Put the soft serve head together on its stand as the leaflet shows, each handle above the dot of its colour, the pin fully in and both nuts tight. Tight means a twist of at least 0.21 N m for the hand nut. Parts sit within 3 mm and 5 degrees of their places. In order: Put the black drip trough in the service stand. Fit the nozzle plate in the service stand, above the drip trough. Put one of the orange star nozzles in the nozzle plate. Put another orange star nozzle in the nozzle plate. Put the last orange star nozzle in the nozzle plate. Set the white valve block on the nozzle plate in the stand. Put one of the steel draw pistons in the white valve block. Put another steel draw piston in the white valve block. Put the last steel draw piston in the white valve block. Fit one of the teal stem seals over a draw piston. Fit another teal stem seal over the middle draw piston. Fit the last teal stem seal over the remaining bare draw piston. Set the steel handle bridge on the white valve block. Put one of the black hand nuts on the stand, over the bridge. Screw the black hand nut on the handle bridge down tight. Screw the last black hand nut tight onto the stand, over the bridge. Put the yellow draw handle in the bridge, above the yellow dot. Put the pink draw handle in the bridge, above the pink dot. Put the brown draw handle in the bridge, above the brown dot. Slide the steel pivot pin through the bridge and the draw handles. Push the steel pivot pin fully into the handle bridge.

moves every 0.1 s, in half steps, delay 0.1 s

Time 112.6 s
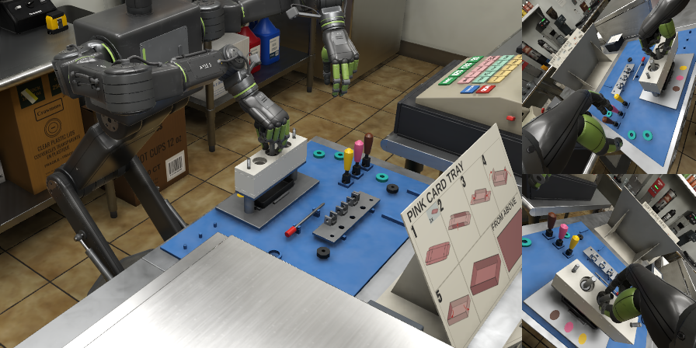C533 R505683569502600498589497455012t515527624i515566626m506543565r490541558l478541553e437624520 L545668619499600500471500596055t515488625i524418625m506418625r490460566l479461560e528642714

R496496499l500499503
R497482499m500500504r500500504
R497468499t500499500m500500502r500500502l500500502
R497456499m500500502r500500502e491472505
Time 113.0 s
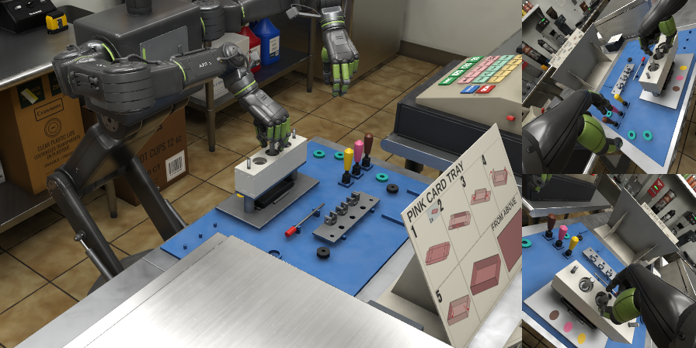C533 R505681569503600498589497455014t515526625i515568626m506542571r490540564l478540556e436624520 L545668619499600500471500596055t515488625i524418625m506418625r490460566l479461560e528642714

R496450493m500501502r500500502
R490458476l501500501
R488474454m500501502
R484494428500498500500l500500501
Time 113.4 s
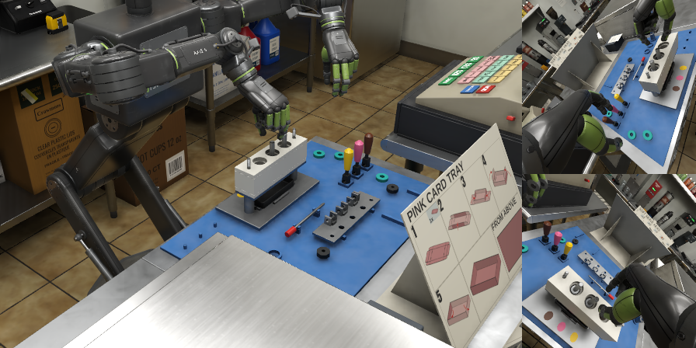C533 R504672566503600498589497455015t515525625i515568626m506543573r490540566l479540558e432619519 L545668619499600499471500596055t515488625i524418625m506418625r490460566l479461560e528642714

R480506410
R476514403500498500500e425524462
R476518403501496502500e425522469
R478518402
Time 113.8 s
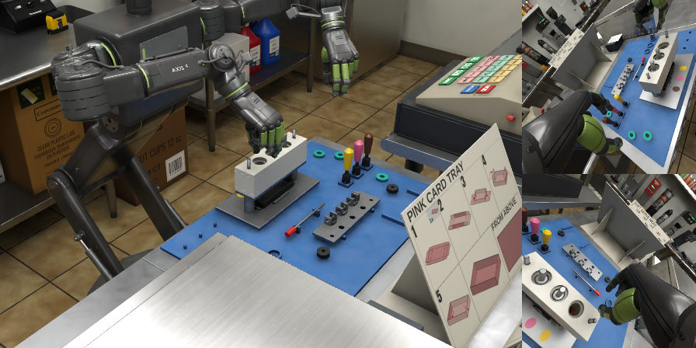C533 R501674546502600498590497456016t515525625i515568626m506544574r490540566l478540559e418623511 L545668619499600500471500596055t515488625i524418625m506418625r490460566l479461560e528642714

R478520402502498499500
R477520400502496499500
R475520401
R476522403500498500500
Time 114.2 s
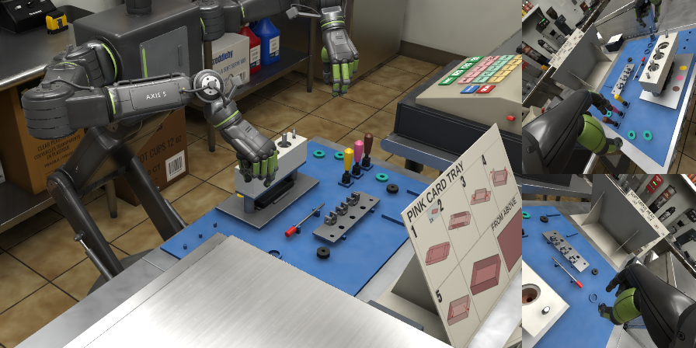C533 R497679525502600500591498459016t515525625i515568626m506544574r490540566l478540559e403629506 L545668619499600500471500596055t515488625i524418625m506418625r490460566l479461560e528642714

R479524404500496500500e459516496
R480532408
R482538414500498500500
R484550434
